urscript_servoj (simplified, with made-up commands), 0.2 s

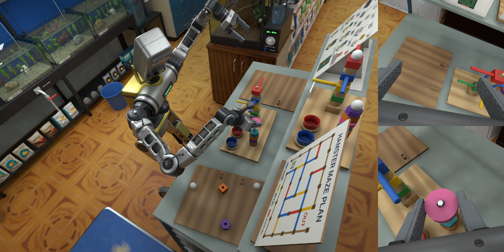R joints 78 36 -60 96 -103 64 5, 568 -59 194, 50 58 -65, 76 -65 1, 45. L joints 143 68 -91 109 -89 91 41, 434 319 408, 77 0 -64, 1 -100 0, 110. Torso joints 365. Base. Camera 647 -769 1010, -34 57 -75, 92 35 -16
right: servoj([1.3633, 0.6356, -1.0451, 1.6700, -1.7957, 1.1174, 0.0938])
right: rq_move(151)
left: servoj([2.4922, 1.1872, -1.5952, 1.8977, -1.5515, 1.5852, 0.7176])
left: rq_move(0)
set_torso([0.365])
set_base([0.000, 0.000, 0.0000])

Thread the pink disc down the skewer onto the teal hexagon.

right: servoj([1.2956, 0.6527, -1.0656, 1.6930, -1.8384, 1.0577, 0.0887])
right: rq_move(174)
set_base([0.000, 0.000, -0.0002])
